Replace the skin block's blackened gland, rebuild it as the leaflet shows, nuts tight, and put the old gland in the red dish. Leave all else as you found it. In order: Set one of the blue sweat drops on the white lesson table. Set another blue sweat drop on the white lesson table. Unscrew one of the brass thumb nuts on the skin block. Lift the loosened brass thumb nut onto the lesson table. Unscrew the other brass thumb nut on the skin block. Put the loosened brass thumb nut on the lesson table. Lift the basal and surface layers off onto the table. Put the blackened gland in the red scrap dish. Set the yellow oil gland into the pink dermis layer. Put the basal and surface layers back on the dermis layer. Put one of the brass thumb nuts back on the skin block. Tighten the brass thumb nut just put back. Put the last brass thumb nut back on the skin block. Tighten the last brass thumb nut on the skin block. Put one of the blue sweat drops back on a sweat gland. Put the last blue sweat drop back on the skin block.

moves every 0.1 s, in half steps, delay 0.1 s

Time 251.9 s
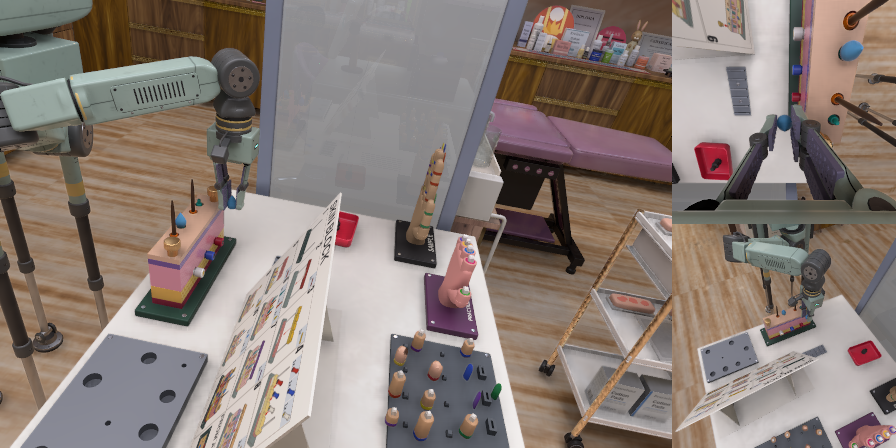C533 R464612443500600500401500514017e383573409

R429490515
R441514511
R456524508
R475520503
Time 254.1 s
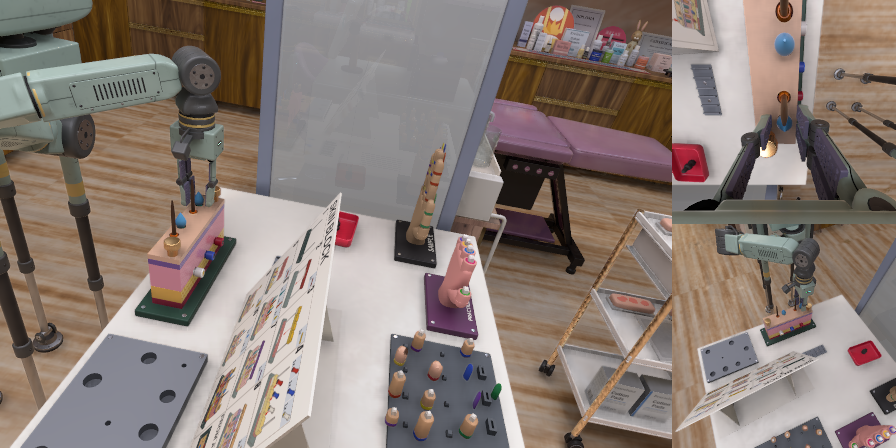C533 R450618445500600500401500514031e371575405

R499478498
R490462500e495490504
R476448501500500500511e484486505
R456436500e474492502
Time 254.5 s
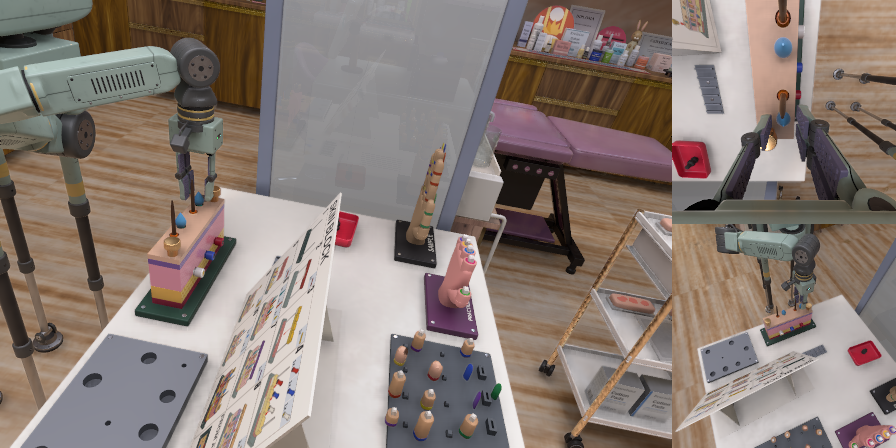C533 R448612445500600500401500514031e369573406

R437428502500500500518e464500499
R427432502e462506496
R426438500501500502508e466510495
R440458499e474510495
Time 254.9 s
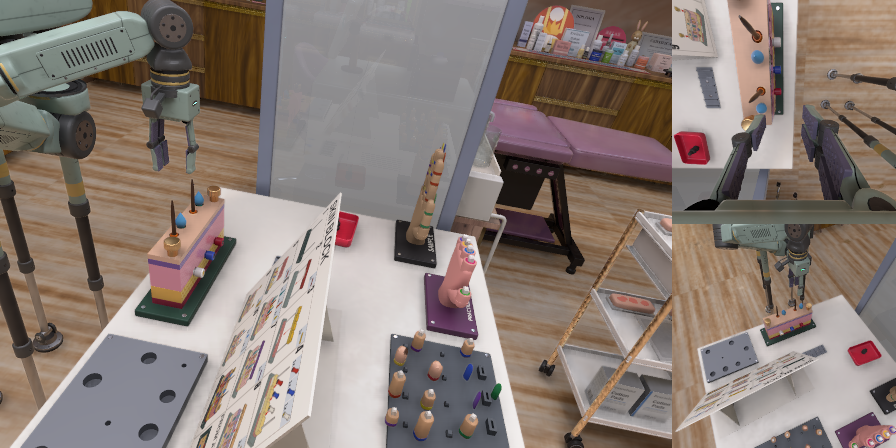C533 R437599446501600500401501514049e363573406

R460480500e480506497
R478494501e490502500
hold
R497502500
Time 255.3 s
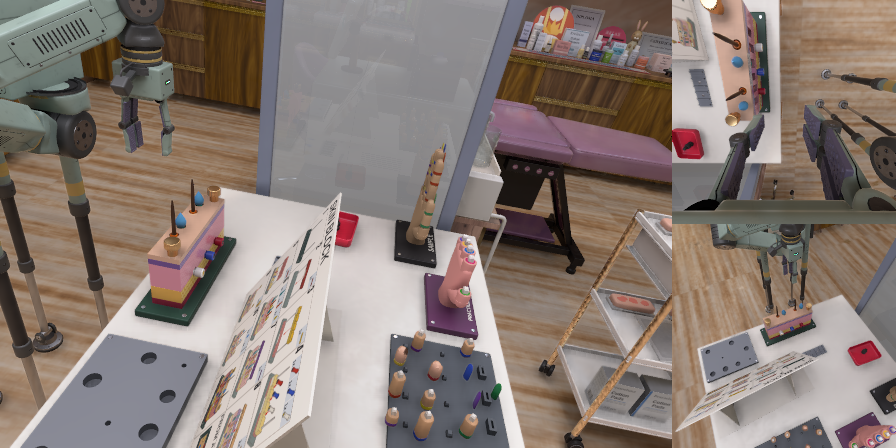C533 R427593446500600500401500514050e358575405

hold
R500500500
hold
hold
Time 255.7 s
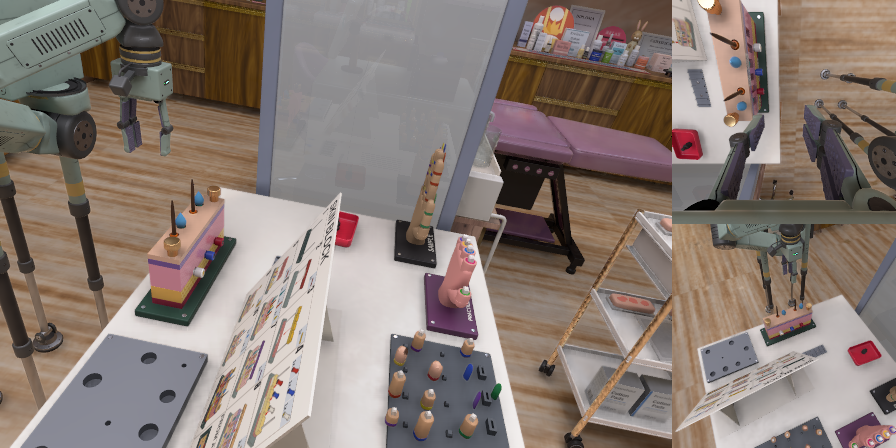C533 R427593446500600500401500514050e358574405

hold
hold
hold
hold
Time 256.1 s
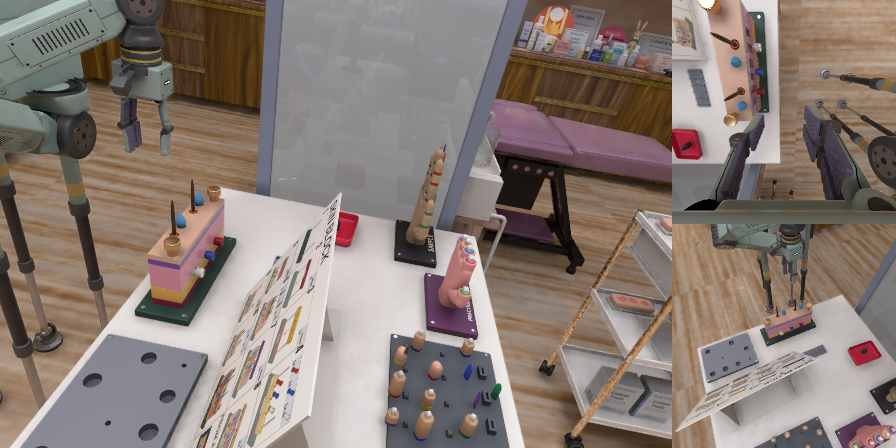C533 R427593446500600500401500514050e358574405

hold
hold
hold
hold
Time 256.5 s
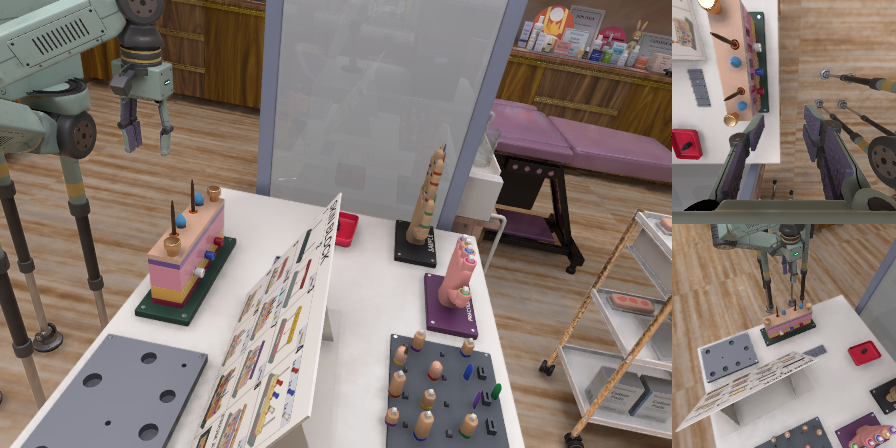C533 R427593446500600500401500514050e358574405

done
